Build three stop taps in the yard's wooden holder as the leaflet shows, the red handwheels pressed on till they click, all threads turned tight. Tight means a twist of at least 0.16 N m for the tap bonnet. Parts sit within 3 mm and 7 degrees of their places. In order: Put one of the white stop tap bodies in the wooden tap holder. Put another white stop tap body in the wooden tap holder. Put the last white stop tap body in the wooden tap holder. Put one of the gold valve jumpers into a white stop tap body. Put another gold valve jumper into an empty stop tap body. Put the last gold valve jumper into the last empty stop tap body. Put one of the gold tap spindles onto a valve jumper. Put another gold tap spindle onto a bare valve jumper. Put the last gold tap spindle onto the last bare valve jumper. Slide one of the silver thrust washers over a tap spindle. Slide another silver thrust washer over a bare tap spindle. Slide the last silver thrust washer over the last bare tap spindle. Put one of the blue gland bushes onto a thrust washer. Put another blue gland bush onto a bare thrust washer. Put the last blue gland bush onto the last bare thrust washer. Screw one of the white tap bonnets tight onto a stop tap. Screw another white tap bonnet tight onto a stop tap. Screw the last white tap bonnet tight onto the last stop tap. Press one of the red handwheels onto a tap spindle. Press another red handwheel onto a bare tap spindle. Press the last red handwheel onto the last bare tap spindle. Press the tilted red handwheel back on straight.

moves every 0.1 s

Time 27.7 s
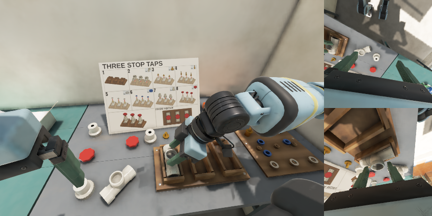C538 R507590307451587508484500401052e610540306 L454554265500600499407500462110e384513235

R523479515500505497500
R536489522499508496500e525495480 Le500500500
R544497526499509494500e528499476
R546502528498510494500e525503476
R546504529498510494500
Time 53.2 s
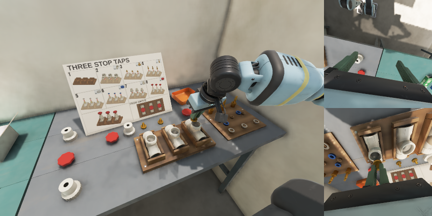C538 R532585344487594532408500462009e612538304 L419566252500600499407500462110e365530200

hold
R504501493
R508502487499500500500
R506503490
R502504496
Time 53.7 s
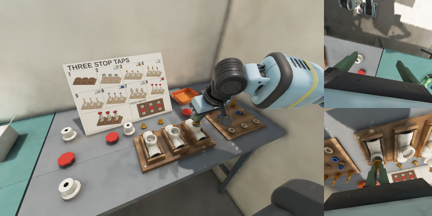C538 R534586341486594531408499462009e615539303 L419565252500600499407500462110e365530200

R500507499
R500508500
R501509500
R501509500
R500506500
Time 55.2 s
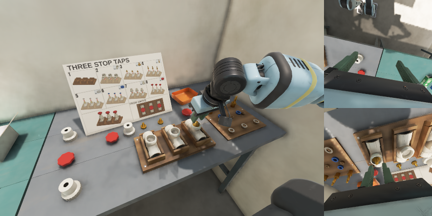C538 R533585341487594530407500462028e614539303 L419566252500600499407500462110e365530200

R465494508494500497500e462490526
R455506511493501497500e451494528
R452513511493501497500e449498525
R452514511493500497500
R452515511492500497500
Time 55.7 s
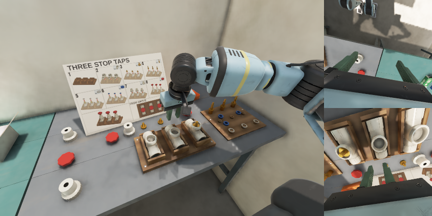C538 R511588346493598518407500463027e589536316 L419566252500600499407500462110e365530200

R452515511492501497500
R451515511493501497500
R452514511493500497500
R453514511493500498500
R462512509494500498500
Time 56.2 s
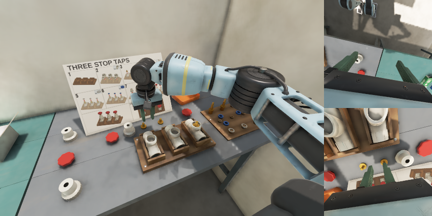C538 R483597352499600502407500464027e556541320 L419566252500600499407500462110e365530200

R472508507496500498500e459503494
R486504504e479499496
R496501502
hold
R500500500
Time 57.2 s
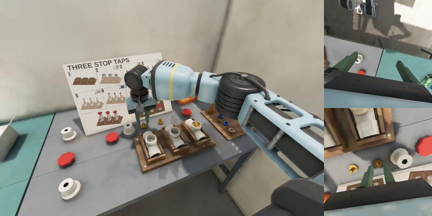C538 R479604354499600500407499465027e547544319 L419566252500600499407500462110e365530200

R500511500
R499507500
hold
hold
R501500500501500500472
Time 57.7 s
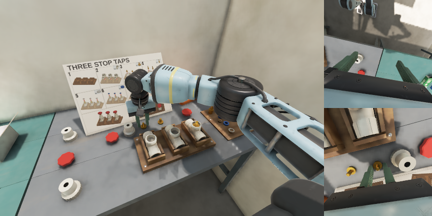C538 R479607354500600500407500464026e547546319 L419566252500600499407500462110e365530200

hold
hold
hold
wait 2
R500487499
R501474495
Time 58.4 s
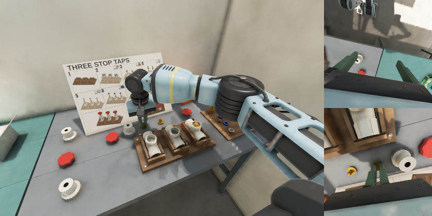C538 R479605354499600501407500464009e548545319 L419566252500600499407500462110e365530200

R505466487
R509467477499499500500e519480502
R512470468e522480502
R515474461
R516477458499499499500
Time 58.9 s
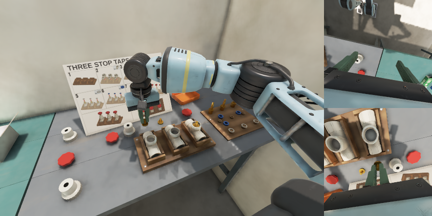C538 R484589340499600501407499464009e558536320 L419566252500600499407500462110e365530200

R515480460
R510494470499499500500
R506507482
R503509492
R501503498
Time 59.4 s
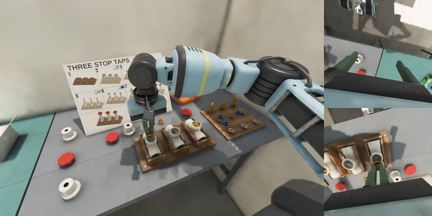C538 R489586327500600500407500462009e565535320 L419566252500600499407500462110e365530200

hold
hold
R503501493e502497500
R506502488e506495499
R505502490500500499500e503500500
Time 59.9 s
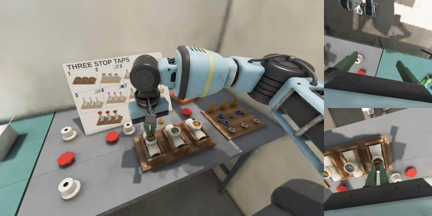C538 R490586323500600500407500462009e566535320 L419565252500600500407500462110e365530200

R501503496e500501500
R500508499
R499507501
R500510500
R500509500
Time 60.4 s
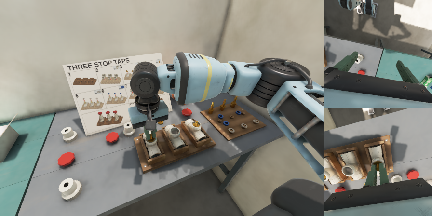C538 R490591323500600500407500462009e566536320 L419566252500600499407500462110e365530200

R500506500
hold
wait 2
R500501500500500500513
hold
hold
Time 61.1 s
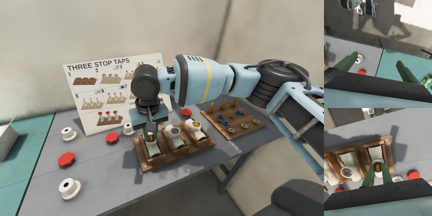C538 R490592323500600500407500462022e566537320 L419566252500600499407500462110e365530200

hold
R500498500
R500488500
R501478503500500500505
R503481516
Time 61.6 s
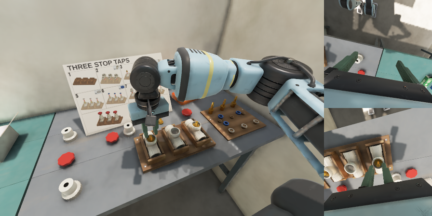C538 R491586324500600500408500462027e566535320 L419566252500600499407500462110e365530200

R506491531500501500500
R508503540
R509510544e502503500
R509513545
R509514545501501500500
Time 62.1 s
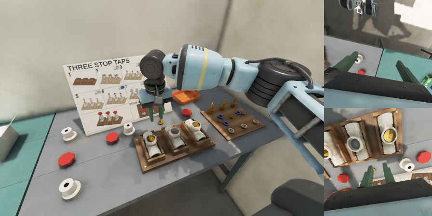C538 R495589346500600499407500463027e567536320 L419566252500600499407500462110e365530200

R509516544
R508517541
R505519528
R503519513
R500512504
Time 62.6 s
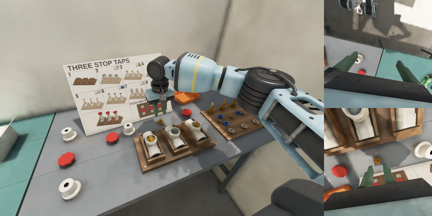C538 R498599361500600500407500464027e563542321 L419566252500600499407500462110e365530200

R500505501
hold
R500500500
R500501500
R500507500500501500500
R501514499
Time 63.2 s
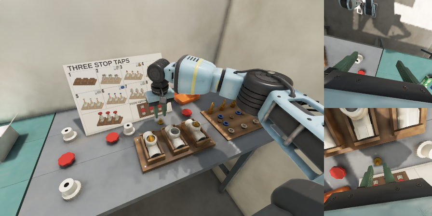C538 R498601361500600500406500465027e563543321 L419566252500600499407500462110e365530200

R501516499
R501515500
R500511500
R500507500e500500500
R499503500500500501500
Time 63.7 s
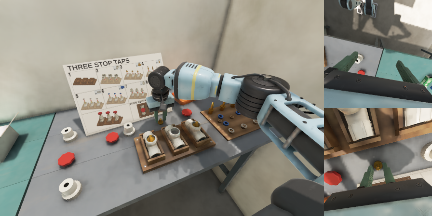C538 R499607361500600500406500465027e563546321 L419566252500600499407500462110e365530200

hold
hold
R501500500500500500472
hold
R500500500
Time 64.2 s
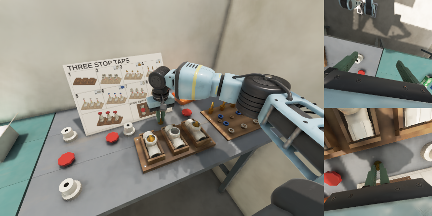C538 R499607361500600500406500465010e563546321 L419566252500600499407500462110e365530200

hold
hold
hold
R501488499
R502475496
R506466487
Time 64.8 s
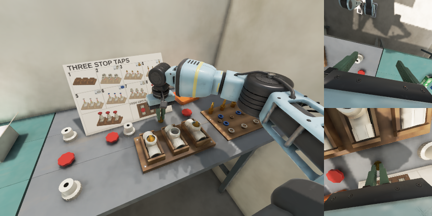C538 R499602360500600500406500465009e564544320 L419566252500600499407500462110e365530200

R511465478
R515469469500499500500e528483497
R518474463e529484496
R519476460499499499500e530486494
R519479461
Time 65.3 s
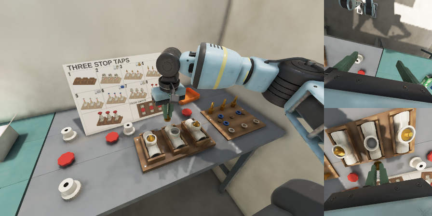C538 R507586344500600501407500463009e579535319 L419566252500600499407500462110e365530200

R514493470499499500500
R509507482
R504509492
R501504498
hold
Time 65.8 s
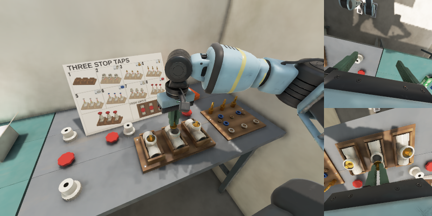C538 R511586335500600500407500463009e585536317 L419566252500600499407500462110e365530200

hold
R503501494
R505502488
R504503490
R501504496499500499500
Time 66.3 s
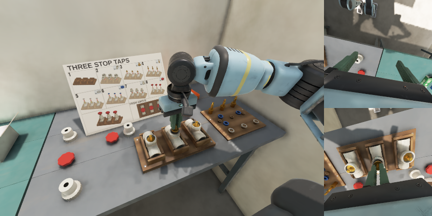C538 R512587331500600500407500463009e587536317 L419566252500600499407500462110e365530200

R500506500
R499508500
R500509500
R500509500
R500506500
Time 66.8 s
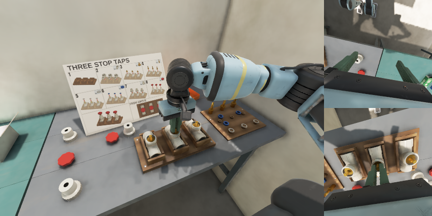C538 R512591331501600499407500463009e587538317 L419566252500600499407500462110e365530200

hold
hold
hold
R500500500500500500513
hold
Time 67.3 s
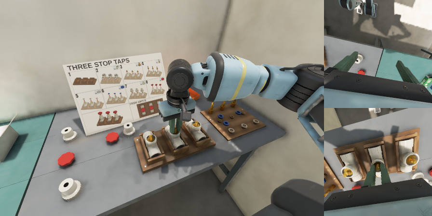C538 R512591331501600499407500463021e587538317 L419566252500600499407500462110e365530200

hold
hold
R500493500
R501480501
R506471505501500501500e506485497
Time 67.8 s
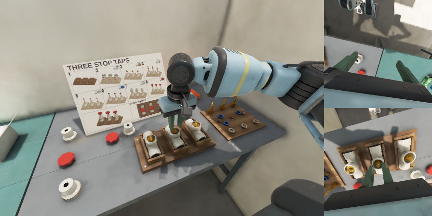C538 R513586332500600499407500462022e587537317 L419566252500600499407500462110e365530200

R517470512
R528478520501500501507
R537492526502500500500
R542502530503500500500
R543505531502500501500
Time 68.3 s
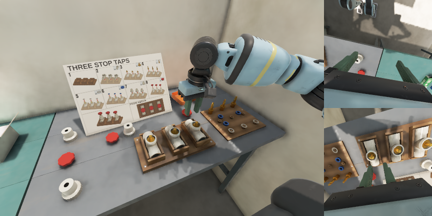C538 R531580344499600503407500463029e598535312 L419566252500600499407500462110e365530200

R542505530502500501500e525503487 Le500500500
R542504530503501501500
R542504531503501501500
R543505531503500500500
R542505531503500500500
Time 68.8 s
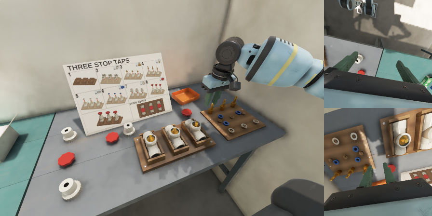C538 R554582361497600507407500463029e610538306 L419566252500600499407500462110e365530200

R542504530503500501500
R543504530503501501500e510501494
R543504531e506499495
R542504531503500501500
R542505531503500501500
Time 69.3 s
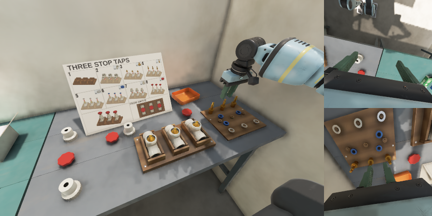C538 R575584375495599511407499463029e614539303 L419565252500600499407500462110e365530200

R542505530503500500500
R542505530503500500500
R538503527
R530503522502501500500
R517502514
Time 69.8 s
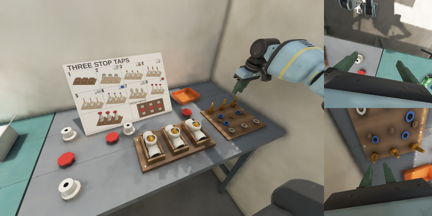C538 R597586390494599515407500464029e610540306 L419565252500600499407500462110e365530200

R507501506
R501500501501500500500
hold
hold
R500508500
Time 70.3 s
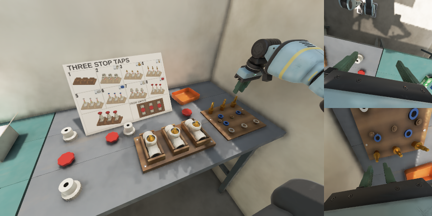C538 R597587391494599516407500464029e609540307 L419566252500600499407500462110e365530200

R501517499e504503496
R501521498
R500520499
R500520500
R500519500
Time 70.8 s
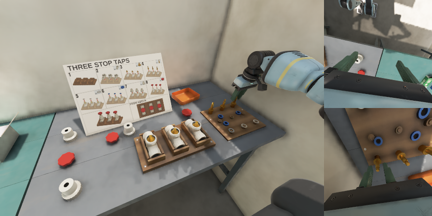C538 R598598391494599516407500464029e611544306 L419566252500600499407500462110e365530200

R500514500
R500509500
R500504500
hold
hold
R500500500500500501470
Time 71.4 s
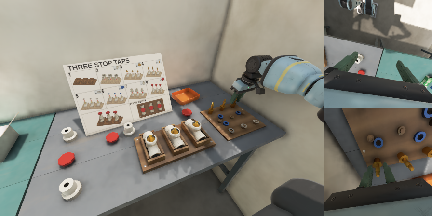C538 R598601391494599516407500464029e611545306 L419566252500600499407500462110e365530200

hold
hold
hold
hold
hold
R500485500
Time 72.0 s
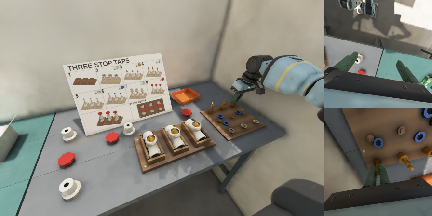C538 R598601391493598516407500464011e611546306 L419566252500600499407500462110e365530200

R499470499
R493461496
R486461492
R473467485e508487493
R462477477e510490492
